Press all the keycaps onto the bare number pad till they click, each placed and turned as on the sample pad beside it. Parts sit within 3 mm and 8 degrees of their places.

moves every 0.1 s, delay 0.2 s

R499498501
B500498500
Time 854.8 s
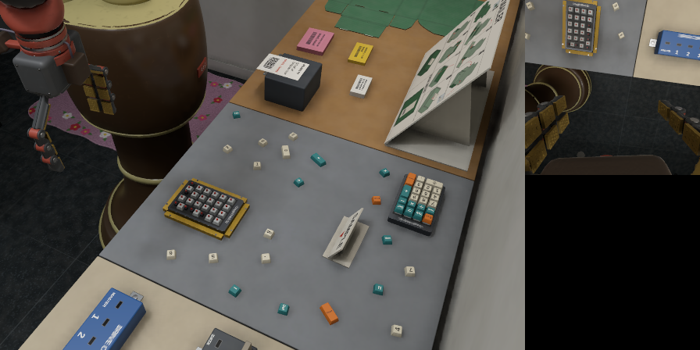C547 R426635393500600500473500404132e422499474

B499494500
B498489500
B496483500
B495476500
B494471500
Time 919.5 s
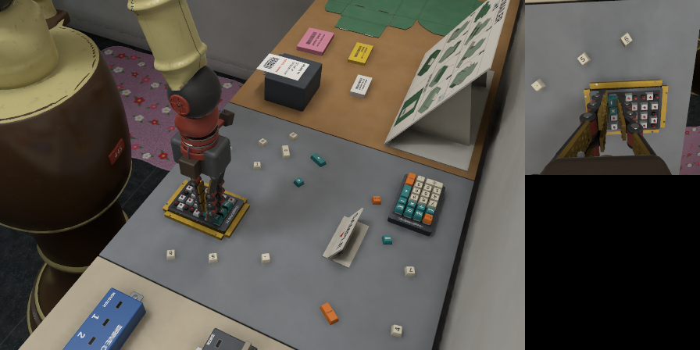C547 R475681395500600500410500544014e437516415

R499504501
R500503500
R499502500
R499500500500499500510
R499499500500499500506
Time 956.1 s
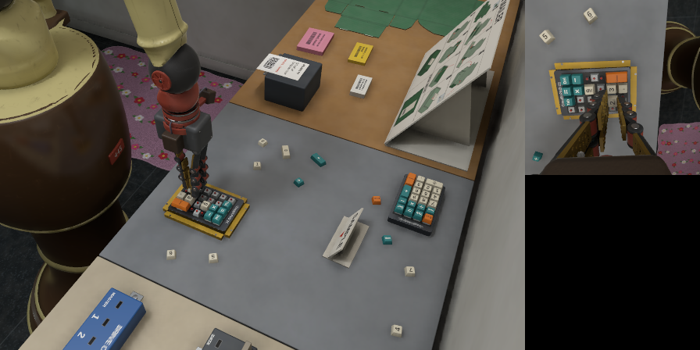C547 R466681410500600500410500543014e434513423

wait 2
R499501500
R500504500
R500505500
R499504500
R498504500
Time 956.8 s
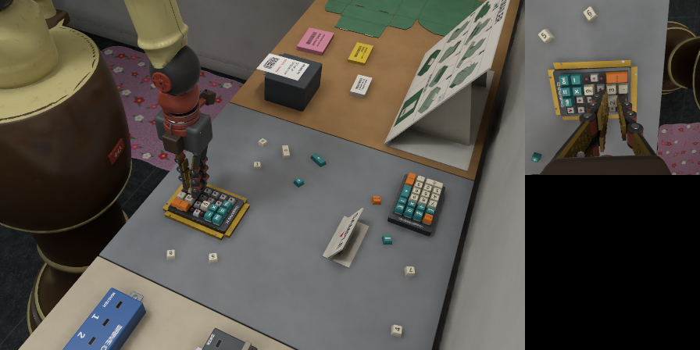C547 R466682410500600500410500543014e436514423

R498504500
R499504500
R498506500
R498507500
hold
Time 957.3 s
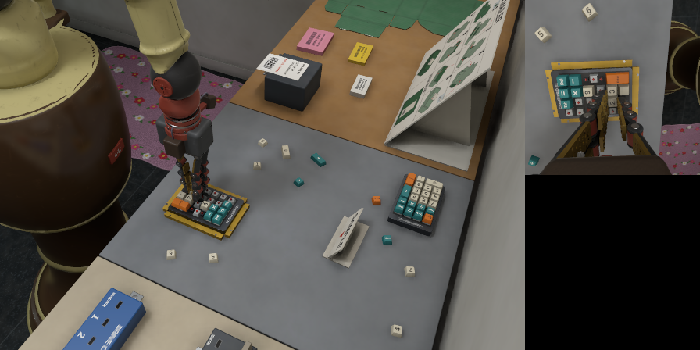C547 R466684410500600500410500543014e436516422

Re513506496
R498506500500501501513
R498502500
R499498499500500500500
hold
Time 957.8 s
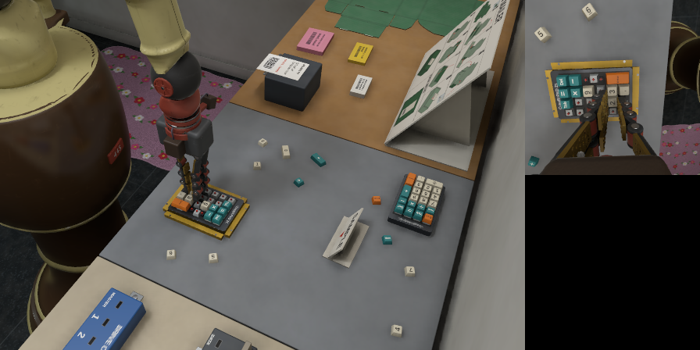C547 R466684410499600500410499544014e438516422

hold
hold
hold
R499498500
hold
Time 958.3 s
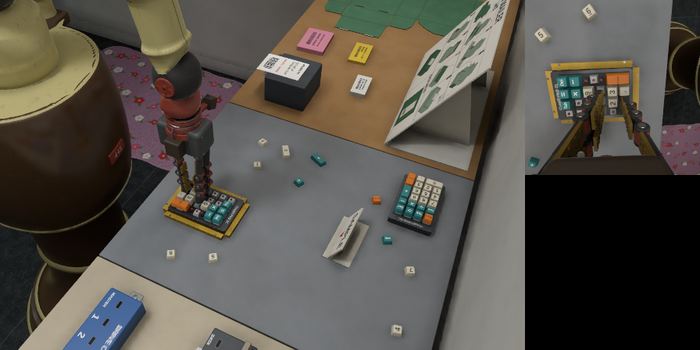C547 R466684410500600500410500543027e437515422

R499498500
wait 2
R500492501
R503484504500497500500
R512480516500487500500
R522480530500476500500
R532484540500468500500
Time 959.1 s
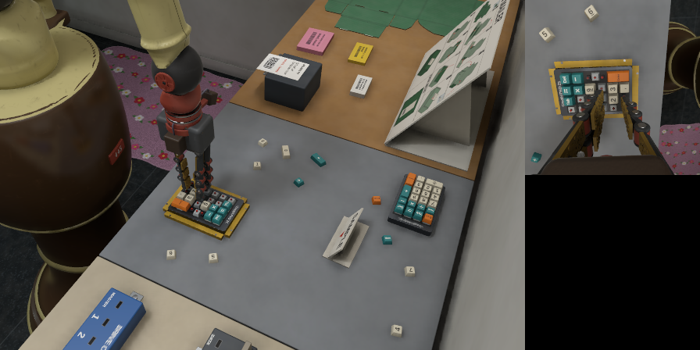C547 R467680412500600500408500540027e435511426

R536490545501464500500
R537496547501462500500
R537501547501461500500
R537507547501461500500
R534512544502462500500
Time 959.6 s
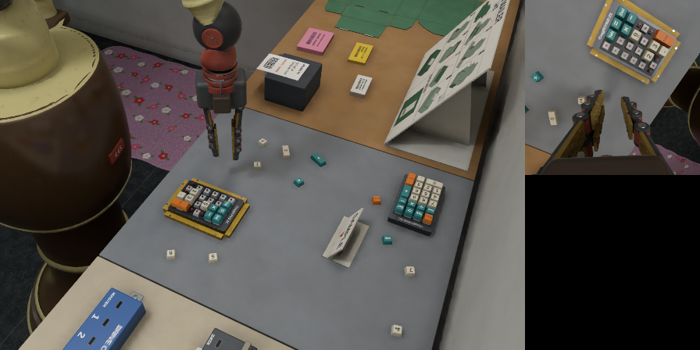C547 R486674434500600499403499477027e442512442

R526518535502466500500
R518521524502472499500
R509518511501484499500
R502511503501494499500
R498505499
